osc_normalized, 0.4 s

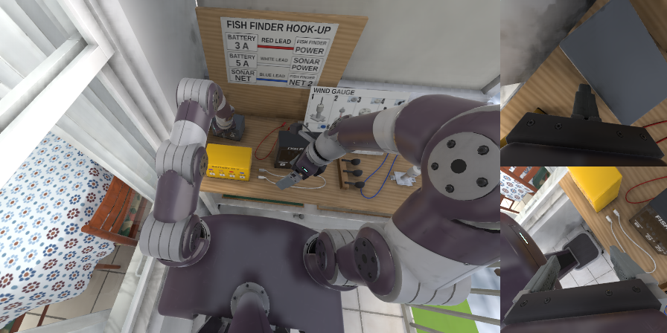R 287 -78 284, -1 41 -91, 88 -42 -20, 94. L 592 211 63, 25 17 -95, 54 -84 0, 0. Base. Camera 7 8 807, 49 6 -87, 12 -99 0

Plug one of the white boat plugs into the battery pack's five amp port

[0.002, 0.000, -0.001, 0.000, 0.000, 0.000, -1.00, 0.227, -0.031, -0.011, 0.082, -0.134, 0.000, 1.00, 0.000, 0.000, 0.000]
